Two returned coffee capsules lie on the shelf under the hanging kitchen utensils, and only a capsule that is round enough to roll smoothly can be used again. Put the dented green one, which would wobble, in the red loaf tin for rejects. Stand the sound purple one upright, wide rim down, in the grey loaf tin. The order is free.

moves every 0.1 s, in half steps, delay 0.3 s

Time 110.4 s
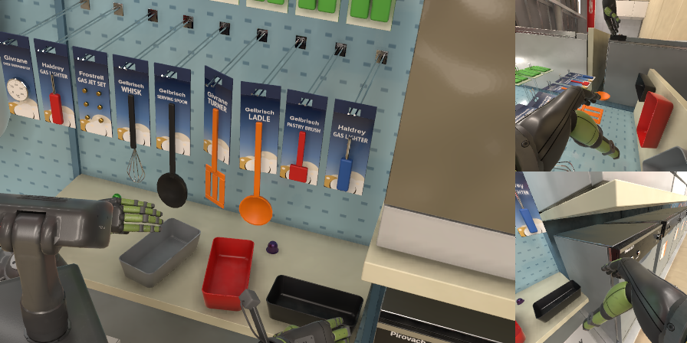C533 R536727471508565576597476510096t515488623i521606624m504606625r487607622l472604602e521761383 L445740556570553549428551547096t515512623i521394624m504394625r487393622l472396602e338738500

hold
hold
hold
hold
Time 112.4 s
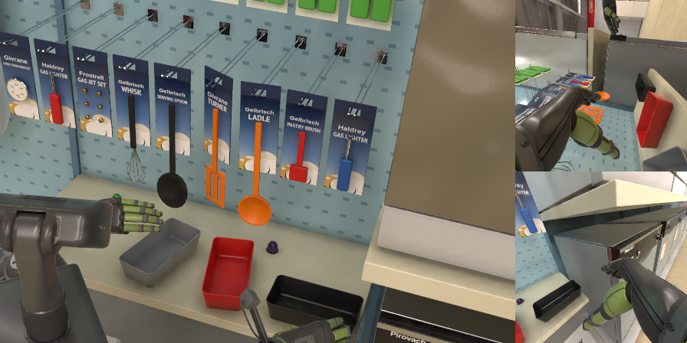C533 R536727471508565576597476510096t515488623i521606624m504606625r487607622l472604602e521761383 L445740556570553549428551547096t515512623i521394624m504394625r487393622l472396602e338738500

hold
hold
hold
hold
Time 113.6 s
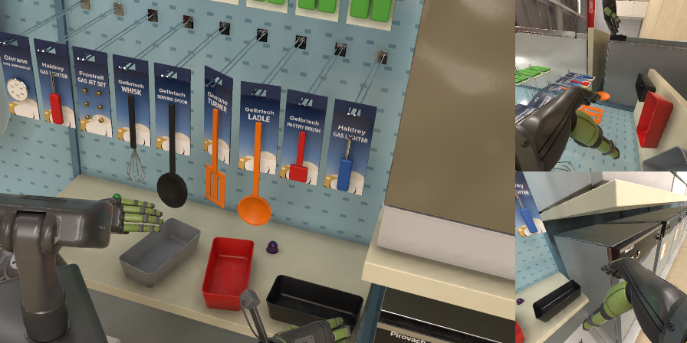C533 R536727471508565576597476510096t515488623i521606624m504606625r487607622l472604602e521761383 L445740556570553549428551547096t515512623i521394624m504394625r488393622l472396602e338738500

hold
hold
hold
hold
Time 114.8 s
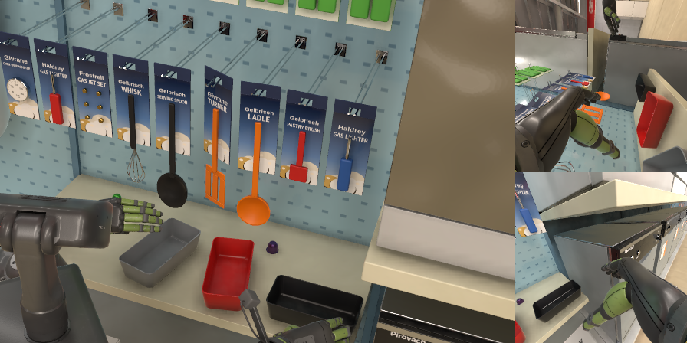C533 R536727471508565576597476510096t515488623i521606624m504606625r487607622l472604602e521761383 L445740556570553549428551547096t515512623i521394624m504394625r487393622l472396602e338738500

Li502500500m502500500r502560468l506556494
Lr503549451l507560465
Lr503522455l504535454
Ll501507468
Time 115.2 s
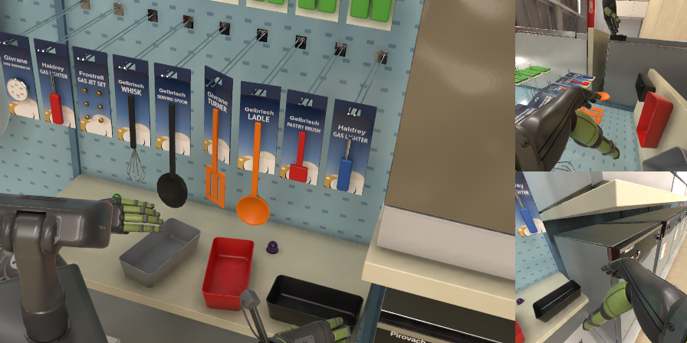C533 R536727471508565576597476510096t515488623i521606624m504606625r487607622l472604602e521761383 L445740556570553549428551547096t515512623i523395624m505394625r487424619l473413609e338738500

Ll500499487
Lr500500498
Lr500500499l501500498
L508502500503498497500t500490501i500514501m500511500l500500498e507522496
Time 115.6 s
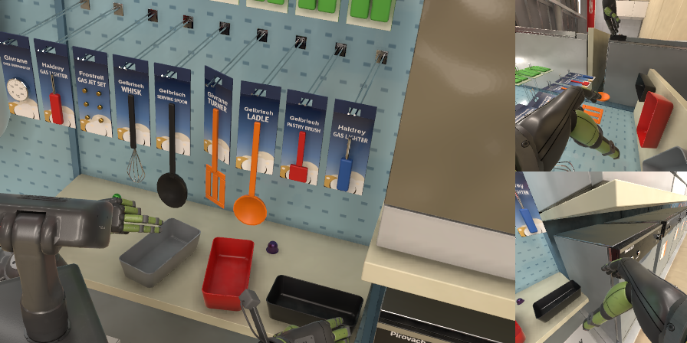C533 R536727471508565576597476510096t515488623i521606624m504606625r487607622l472604602e521761383 L445740556570553549428551547096t515512623i523394624m506394625r490460568l478461563e338738500

L523508500508492488500t500488501i500515501m500512500e520552489
L539516500515486477500t500486501i501512500m500512500l500500499e531576479
L556524501521478468500t500488500i501511500m500512500
L573526497525468468500t500488500i500505500m500512500
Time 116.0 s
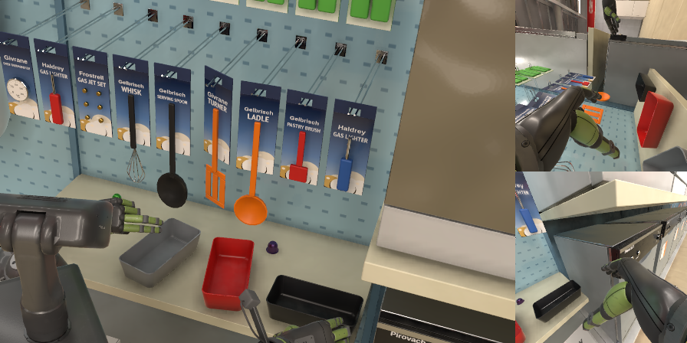C533 R536727471508565576596476510096t515488623i521606624m504606625r487607622l472604602e521761383 L446740556570552550428552547096t515510624i523399625m506397625r490460567l479461560e339740500

L583526494526462472500t500495500i500505500m500505500
L588524489525458478500t500496500i500503500m500505500
L587522486521456483500t500492500i500505500m500504500r500500499
L580516480519456491500t500498500i500502500m500503500e573554535
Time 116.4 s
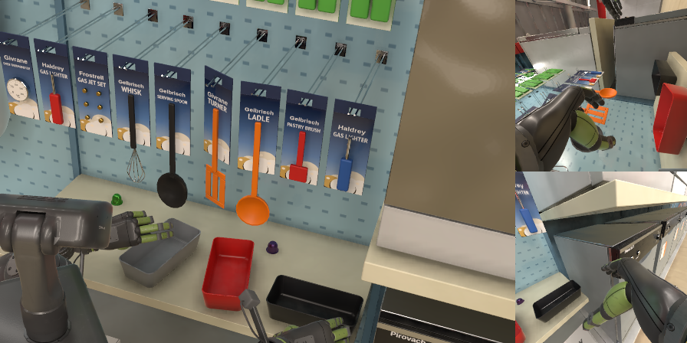C533 R536727471508565576596476510096t515488623i521606624m504606625r487607622l472604602e521761384 L457744556569528567433560544063t515492624i524415626m506414625r490460567l479461560e348759494

L575514477515458500500t500490499i499506499m500506499r500500499l500500499e587556530
L567510475509464506500t500502500i500499500m501500500l501500500
L560506477504470516500i500498500
L554498477500474523500m500497500r500500501l500500501
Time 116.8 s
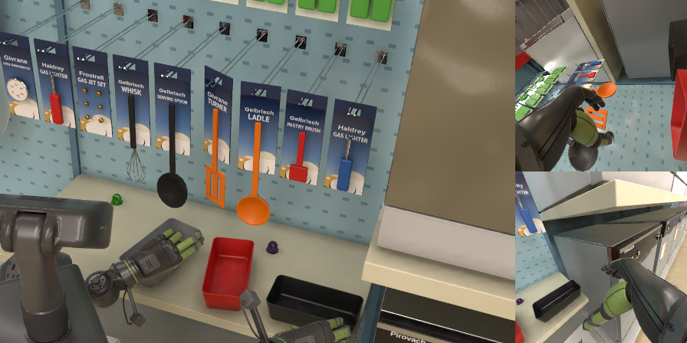C533 R536727471508565576597476510096t515488623i521606624m504606625r487607622l472604602e521761384 L474747554546506589429563532051t515486624i524419625m506419625r490460566l479461560e364774498

L550494476495480528500
L549490478490488530500
L549486478486494538500
L548480478482502543500
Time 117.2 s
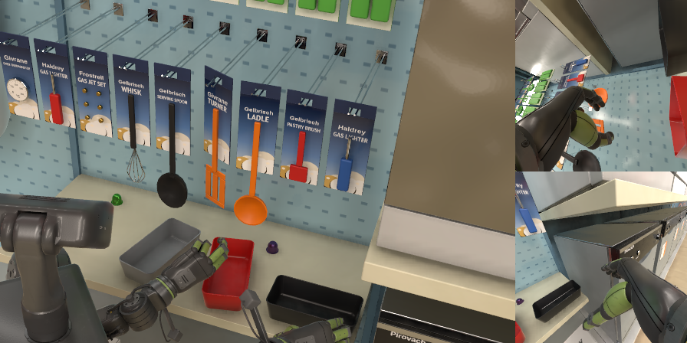C533 R536727471508565576597476510096t515488623i521606624m504606625r487607622l472604602e521761383 L488748549520506598416552514053t515487624i524419625m506419625r490460566l479461560e390786502

L545476479478512544500
L545476481474522543500
L540476484473530538500
L533476486473536532500
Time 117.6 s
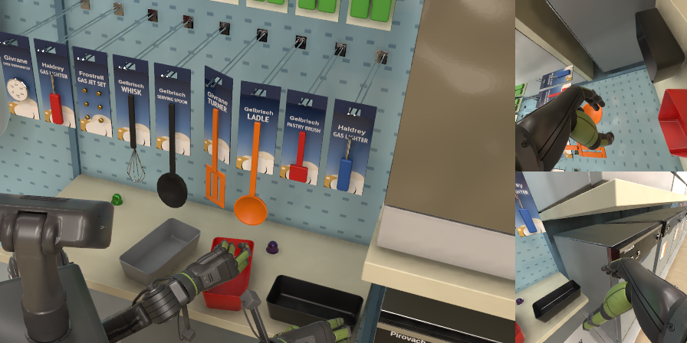C533 R536727471508565576597476510096t515488623i521606624m504606625r487607622l472604602e521761383 L498746545513522597404528507054t515487624i524419625m506419625r490460566l479461560e415786509

R498498499 L528476489473540524500e562456554
L525478492473542515500e540460550
L522482494475544510500
L520484495474548503500
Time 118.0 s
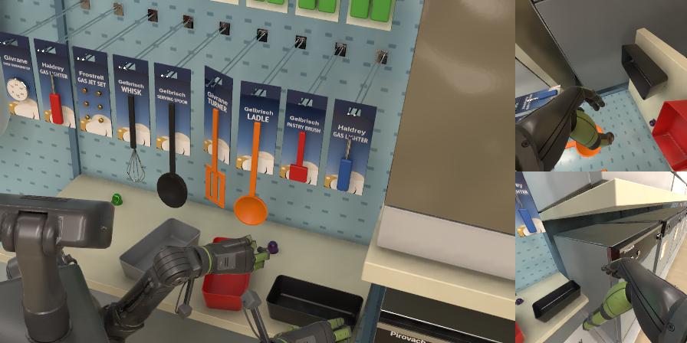C533 R536727471508565576597476510096t515488623i521606624m504606625r487607622l472604602e521761383 L506742541523542588403506523054t515487624i524419625m506419625r490460566l479461560e431781517

L518484497474550495500
L517486498475548491500
L515490498478546488500e501498502
L513492499483540487500
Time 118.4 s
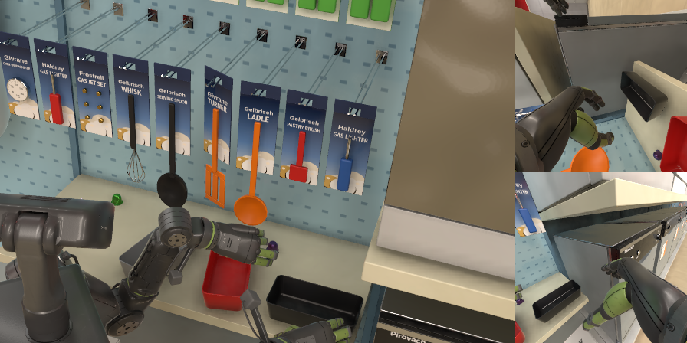C533 R536727471508565576597476510096t515488623i521606624m504606625r487607622l472604602e521761383 L513739540547561564417507555054t515487624i524419625m506419625r490460566l479461560e437773527

L509492498485530488500
L504492499490520491500
hold
hold
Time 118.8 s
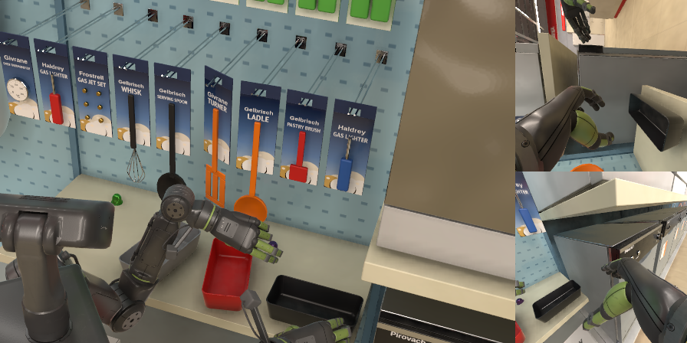C533 R536727471508565576597476510096t515488623i521606624m504606625r487607622l472604602e521761384 L516737539567564538437521575054t515487624i524419625m506419625r490460566l479461560e437773527

L501498498
hold
R499502498 L499502498
R499510498e498514499 L499510498e501514496
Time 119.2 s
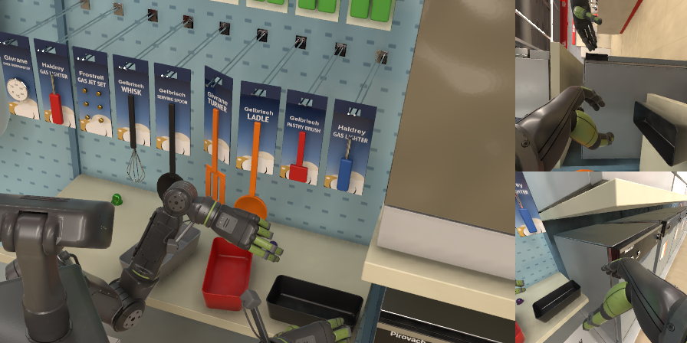C533 R536727471508565576597476510096t515488623i521606624m504606625r487607622l472604602e521761384 L517737538572563529445527579054t515487624i524419625m506419625r490460566l479461560e437772527

R498524499e499528502 L498524499e502528499
R500538500e500540500 L500538500e500540500
R500548500e497546495 L498548499e495548496
R499550498e495548495 L499550498e493548494
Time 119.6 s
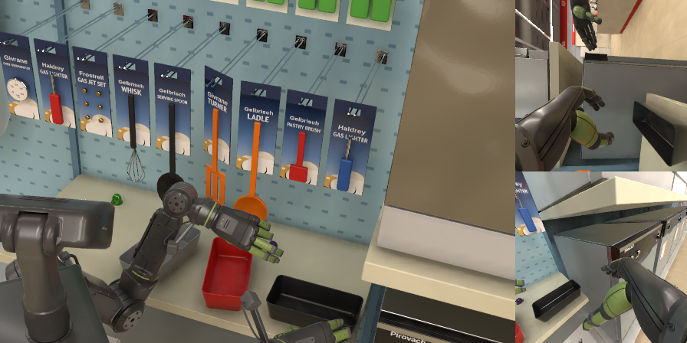C533 R536729471508565576597476510096t515488623i521606624m504606625r487607622l472604602e521764383 L517739538572563529445527579054t515487624i524419625m506419625r490460566l479461560e437775527

R499544498e497546497 L499542498e497544497
R499538498e500542500 L500538500e500540500
R500538500e502540501 L500536500e500540500
R500536500e502538501 L500536500e500540500
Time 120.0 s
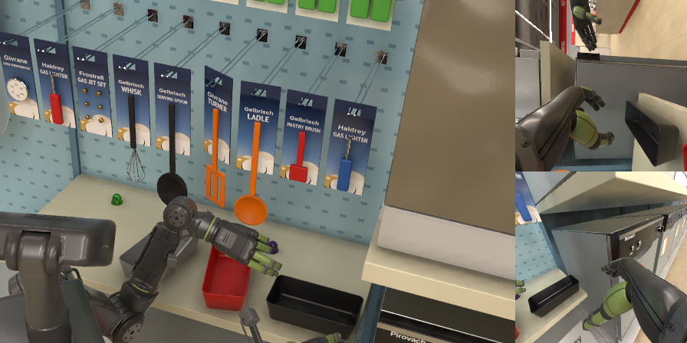C533 R536738471508565576597476510096t515488623i521606624m504606625r487607622l472604602e520772383 L517748538572563529445527579054t515487624i524419625m506419625r490460566l479461560e436783526

R501536498e501538502 L499536498e500540500
R499538498e500542500 L499538498e498542499
R498538499e501540502 L499536498e500540500
R498536499e501540502 L500536500e499540502
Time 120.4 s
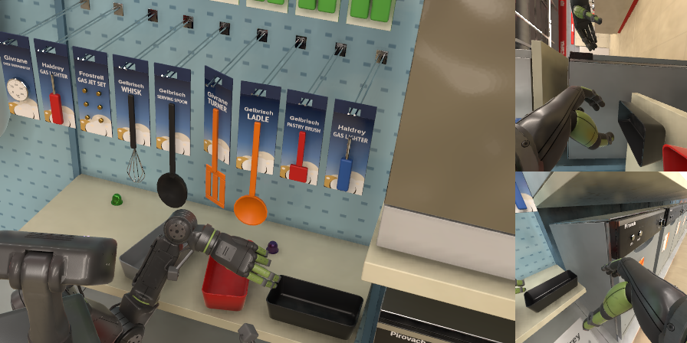C533 R536748471508565576597476510096t515488623i521606624m504606625r487607622l472604602e520783383 L518758538572563529445527579054t515487624i524419625m506419625r490460566l479461560e436794526

R501530498e505534505 L500530500e503536503
R501518498e507524506 L500520500e507528504
Le505512504
R498500499
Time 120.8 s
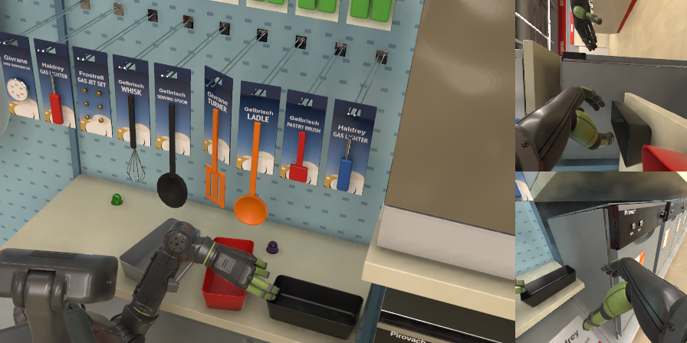C533 R536757471508565576597476510096t515488623i521606624m504606625r487607622l472604602e520791383 L517766538572563529445527579054t515487624i524419625m506419625r490460566l479461560e436802526

hold
L499500498
hold
L501500504499498498500
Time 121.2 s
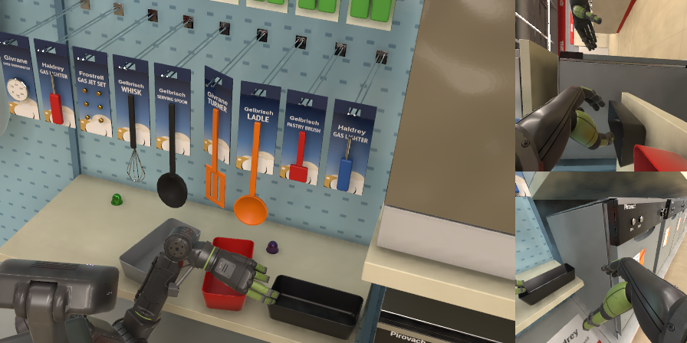C533 R536758471508565576597476510096t515488623i521606624m504606625r487607622l472604602e521792384 L518768538572563529445527579054t515487624i524419625m506419625r490460566l479461560e437804527

L507500519495494496500
L515500537491488494500
L520502555488480491500
L525506567485476488500
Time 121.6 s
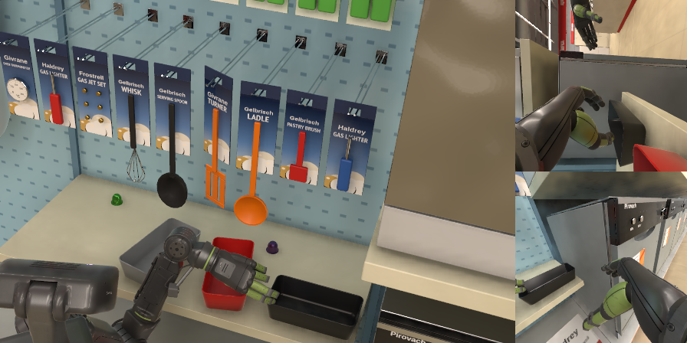C533 R536758471508565576597476510096t515488623i521606624m504606625r487607622l472604602e521792384 L518768540572562530443529577054t515487624i524419625m506419625r490460566l479461560e437804527

L529504576483474487500
L532502581481472486500
L532502581480470488500e528494489
L530502581482470491500e533490492
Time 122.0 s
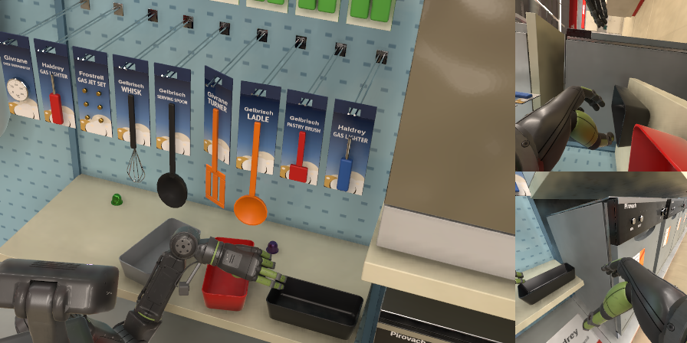C533 R536758471508565576597476510096t515488623i521606624m504606625r487607622l472604602e521792384 L524769555572560535435542563054t515487624i524419625m506419625r490460566l479461560e439804525

L530500581482472491500e534484499
L532498581480472490500
L531498583479472492500
L529500583478476496500
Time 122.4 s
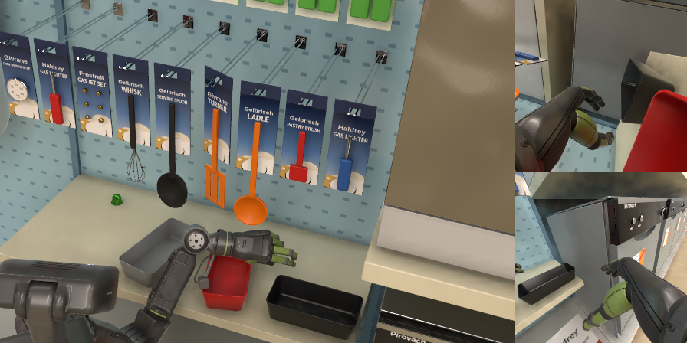C533 R536758471508565576597476510096t515488623i521606624m504606625r487607622l472604602e521792384 L529770571569560541427553544054t515487624i524419625m506419625r490460566l479461560e443803524

L527502584478478498500
L521502581478482498500
L510504569481490501500
L501504558484496504500
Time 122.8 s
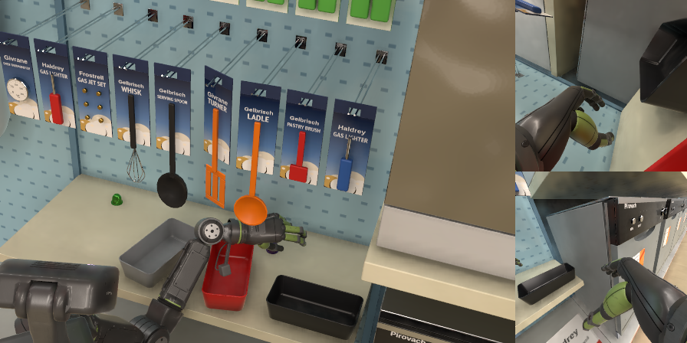C533 R536758471508565576597476510096t515488623i521606624m504606625r487607622l472604602e521792384 L537772591563566542423562517054t515487624i524419625m506419625r490460566l479461560e452794528

L492502543490502508500
L489502526495504509500
L493500511
hold
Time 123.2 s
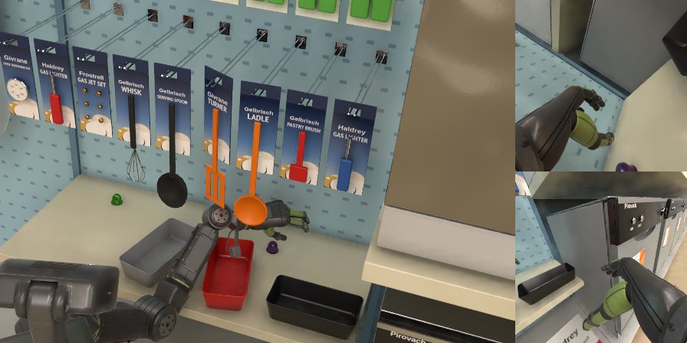C533 R536758471508565576597476510096t515488623i521606624m504606625r487607622l472604602e521792384 L538774604559572536421561507054t515487624i524419625m506419625r490460566l479461560e454785536

hold
hold
hold
hold
L497496497
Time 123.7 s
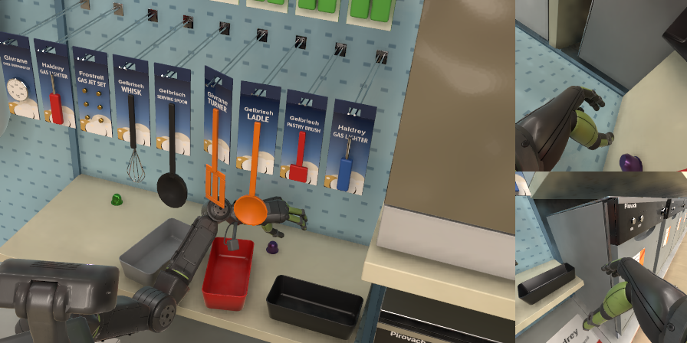C533 R536758471508565576597476510096t515488623i521606624m504606625r487607622l472604602e521792384 L537774606557574535420559507054t515487624i524419625m506419625r490460566l479461560e453783537

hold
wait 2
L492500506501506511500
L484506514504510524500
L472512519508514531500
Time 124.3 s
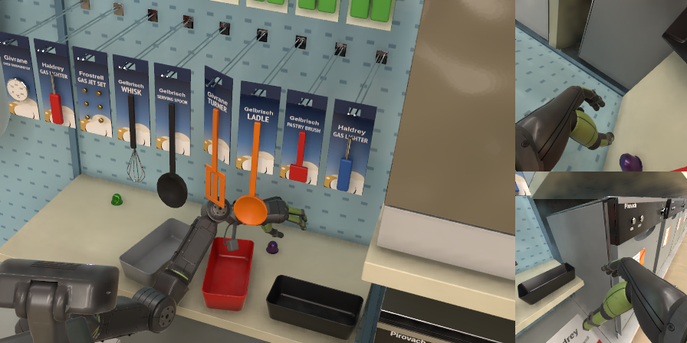C533 R536758471508565576597476510096t515488623i521606624m504606625r487607622l472604602e521792384 L536774606557574535420559507054t515487624i524419625m506419625r490460566l479461560e453784537

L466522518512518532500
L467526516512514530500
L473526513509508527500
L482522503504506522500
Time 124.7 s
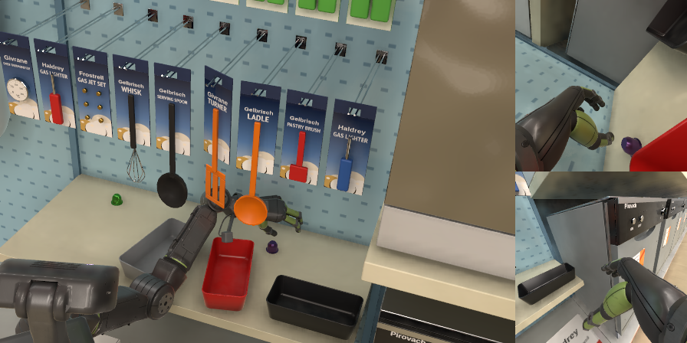C533 R536758471508565576597476510096t515488623i521606624m504606625r487607622l472604602e521792384 L531778610545583534411541519054t515487624i524419625m506419625r490460566l479461560e451776544

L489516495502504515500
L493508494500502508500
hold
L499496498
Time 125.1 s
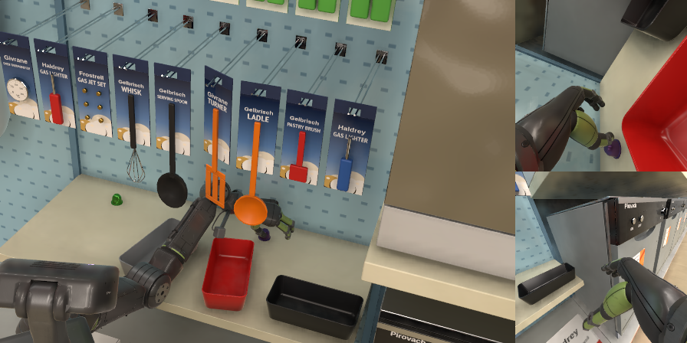C533 R536758471508565576597476510096t515488623i521606624m504606625r487607622l472604602e521792384 L526784611532587536406524525054t515487624i524419625m506419625r490460566l479461560e449773547

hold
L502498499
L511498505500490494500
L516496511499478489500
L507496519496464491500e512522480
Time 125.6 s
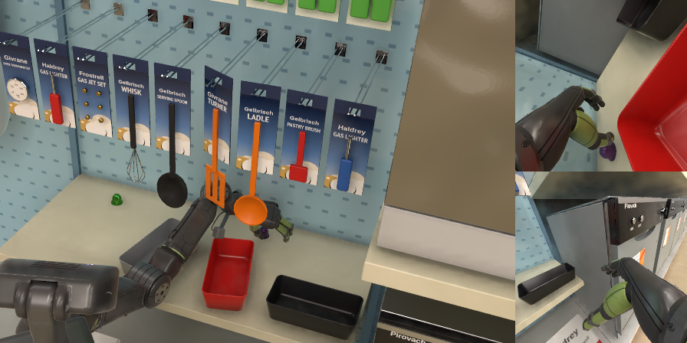C533 R536758471508565576597476510096t515488623i521606624m504606625r487607622l472604602e521792384 L526784611531588536406523525054t515487624i524419625m506419625r490460566l479461560e449773547

L495496526495456496500
L481502524495464505500
L471506521497478512500
L474506520499488512500
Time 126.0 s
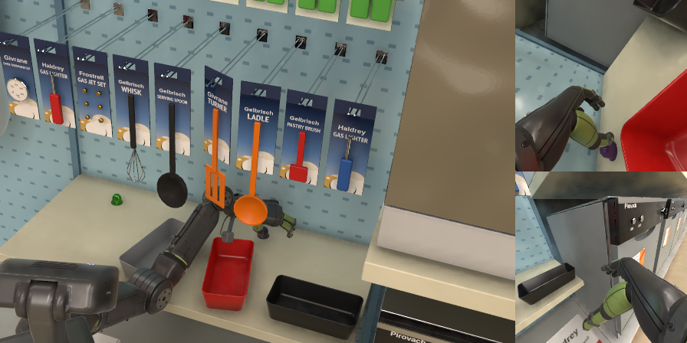C533 R536758471508565576597476510096t515488623i521606624m504606625r487607622l472604602e521792384 L527784615527587540404529501054t515487624i524419625m506419625r490460566l479461560e451776543

L481504516499494510500
L490502508
hold
hold
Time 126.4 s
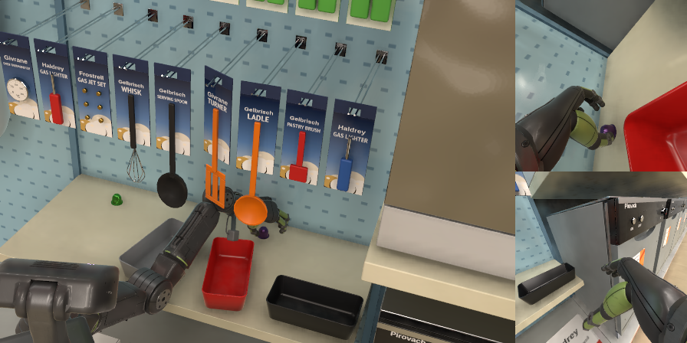C533 R536758471508565576597476510096t515488623i521606624m504606625r487607622l472604602e521792384 L521786620515590541403521490054t515487624i524419625m506419625r490460566l479461560e450775545

L501496498
L500496500502498501500t500494500i500505500m500505500
L496502505502496507500
L491508512503496511500i500505500m500505500
L489510516t500496500i500505500m500504500
L494510513501500502500t500496500i500505500m500504500
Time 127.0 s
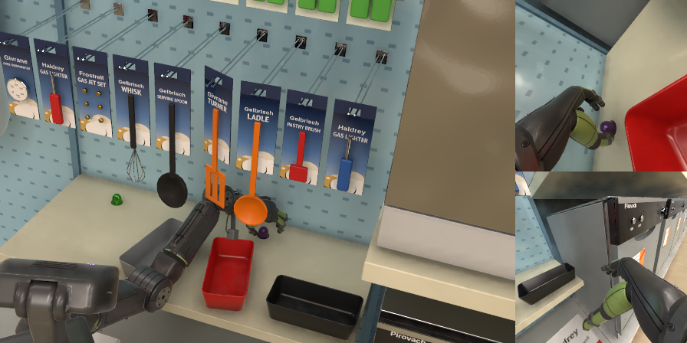C533 R536758471508565576597476510096t515488623i521606624m504606625r487607622l472604602e521792384 L521787621513590542403520489048t515485625i524421625m506421625r490460566l479461560e450774545

L498508508t500496500i500505500m500504500
L499502502t500496500i500505500m500504500
Lt500496500i500505500m500504500
Lt500495500i500505500m500504500
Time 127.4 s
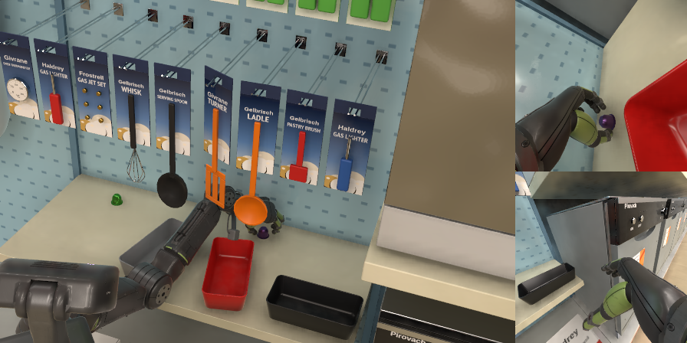C533 R536758471508565576597476510096t515488623i521606624m504606625r487607622l472604602e521792384 L519789624509590543402515488038t515480625i524427625m506426625r490460566l479461560e450773546

Lt500495500i500505500m500504500
Lt500495500i500505500m500504500
Lt500499500i500501500m500504500
Lm500504500
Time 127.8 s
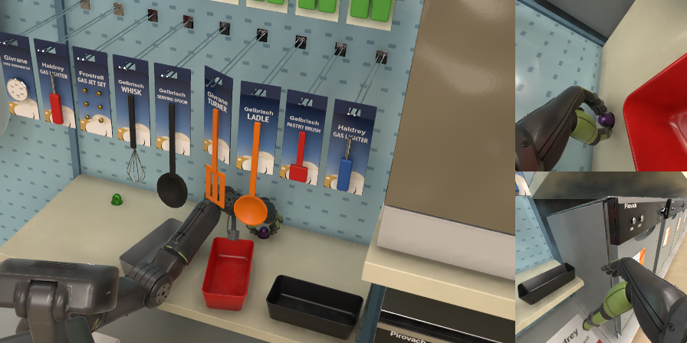C533 R536758471508565576597476510096t515488623i521606624m504606625r487607622l472604602e521792384 L519790624509590543402515488026t515474625i524434625m506432625r490460566l479461560e450773546

Lt500495499i500503500m500501500r500500499
Lt501490498i499505499m500501499r500500498l500499498
Lt501489498i499505499m500502499r500500497l501500497
Li499506498m500504498r500500497l501499497
L501496498r500500497l501499497
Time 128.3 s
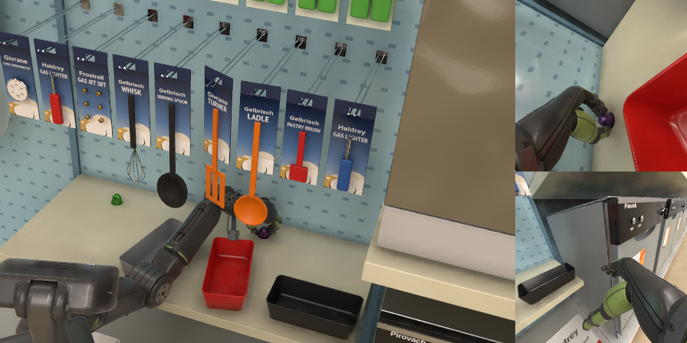C533 R536758471508565576597476510096t515488623i521606624m504606625r487607622l472604602e521792384 L519790624509590543402515488023t515473625i524436626m506435625r490460566l478461559e450773546

L501484498505498497500t501490497r500500497
L505472497510494492500r500500497l500500498
L513472499511488484500
L520478501508482479500r500500497l500500498
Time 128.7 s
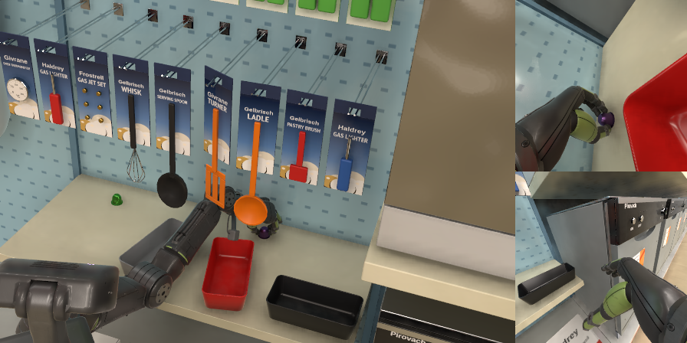C533 R536758471508565576597476510096t515488623i521606624m504606625r487607622l472604602e521792384 L520789624509589545402516487022t515472625i524436626m506435625r490460562l479460556e450773546

L523482500507476475500
L519482497505472472500r500499498l500499498
L511480491504468470500
L500474484505466468500
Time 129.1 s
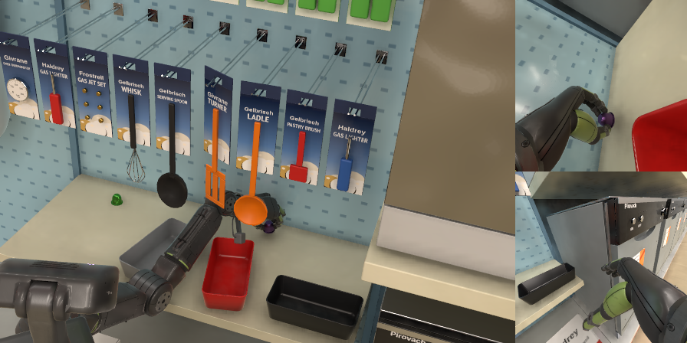C533 R536758471508565576597476510096t515488623i521606624m504606625r487607622l472604602e521792384 L523785625514585551406528479022t515472624i524436626m506435625r491460559l479460554e451776544

L477466469509470467500r499499499l500499499
L454458456511474468500t501488497i499507498m500504499
L434460453514482473500t501487497i499508498m500505499r499499499e480566445
L425466455514492479500r500499499e465560455
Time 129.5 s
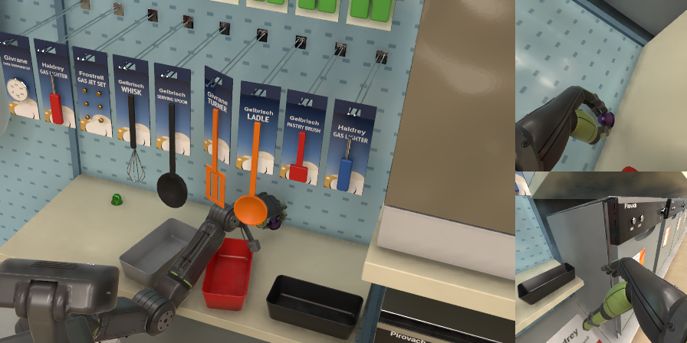C533 R536758471508565576597476510096t515488623i521606624m504606625r487607622l472604602e521792384 L524779621522577559425552459022t515472624i524436626m506435625r490459557l478459552e453788534

L418474457514500485500e448556471
L415480460513504491500m500505498r500499499
L413486462510508494500
L413488462505510497500
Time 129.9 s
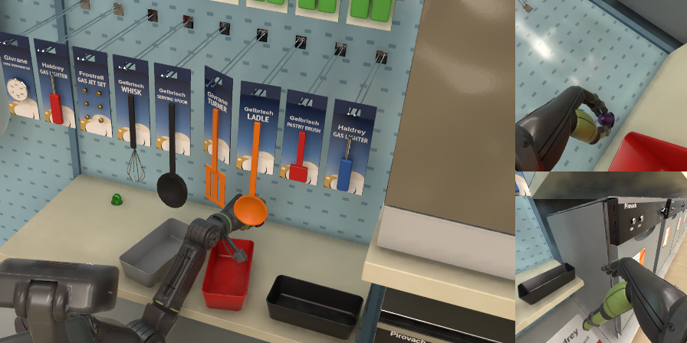C533 R536758471508565576597476510096t515488623i521606624m504606625r487607622l472604602e521792384 L511772613529568568439567459021t515472624i524436626m506435625r490458556l478458551e448799525

L413492464501512502500
L414494466498512508500
L415496469492512512500
L413498468487512517500e430494520
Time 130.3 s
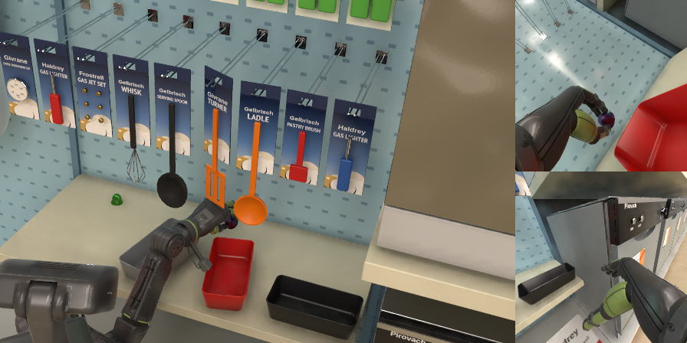C533 R536758471508565576597476510096t515488623i521606624m504606625r487607622l472604602e521792384 L490769604536562569439572467021t515472624i524436626m506435625r490457556l478458551e428810523

L415500469483510522500e437486526
L418500467482510528500e440478536
L420500466478506533500
L422498466475504537500
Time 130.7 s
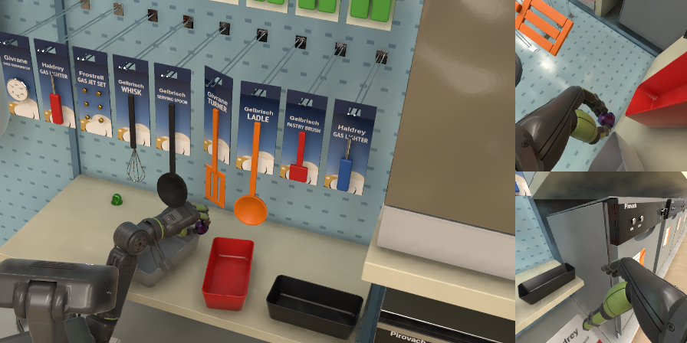C533 R536758471508565576597476510096t515488623i521606624m504606625r487607622l472604602e521792384 L474769598535570563431564467021t515472625i524436626m506435625r490457556l478458551e416810525

L432498469476502535500
L443498472478500533500e450452544
L457498476484498529500e444452537
L467498483488498522500e447458527
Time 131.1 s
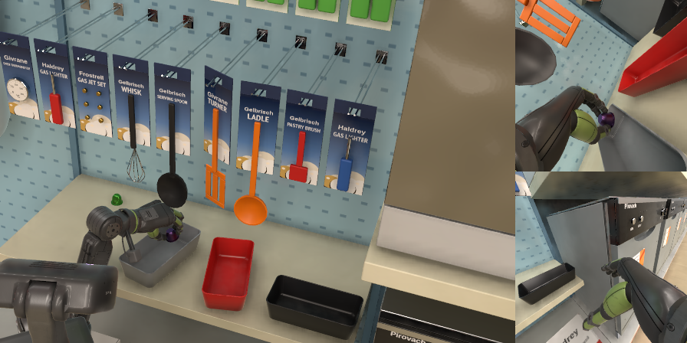C533 R536758471508565576597476510096t515488623i521606624m504606625r487607622l472604602e521792384 L456770591518585550417541461021t515472625i524436626m506435625r490457556l478458551e404804533

L484498491492500512500t502487497e469474514
Le490490506
hold
hold
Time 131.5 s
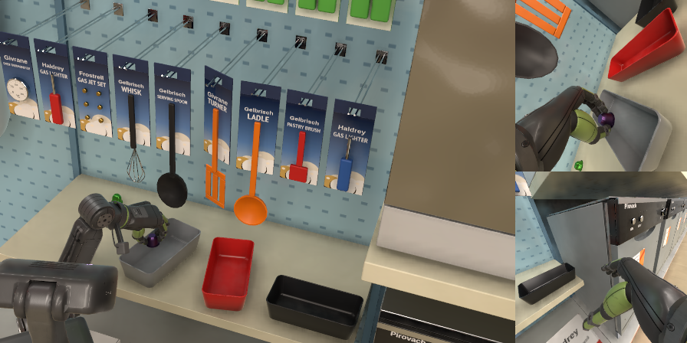C533 R536758471508565576597476510096t515488623i521606624m504606625r487607622l472604602e521792384 L446770586502592540412521456021t515472625i524436626m506435625r490457556l478458551e393795541

L501498498
hold
L501502502
L503506511
L505520514
L505536512
